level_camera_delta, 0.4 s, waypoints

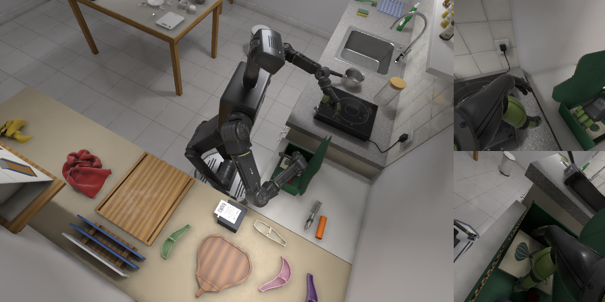R 494 1223 649, -4 100 2, 47 1 88, 96, tips 16 -18 121, 21 110 122, 4 112 123, -12 110 120, -28 105 102. L 656 988 856, -18 81 -56, -86 15 49, 59, tips 15 -10 125, 24 -84 126, 7 -84 125, -10 -40 66, -22 -39 59. Base. Camera 1240, 8 86 50, 100 -9 0

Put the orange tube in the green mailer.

R500499499500500500500t502501501i500501500m500499500r500501500l500503498 L500500500500500500501t500500500i500500500m500500500r500500500l500500500 B500500500
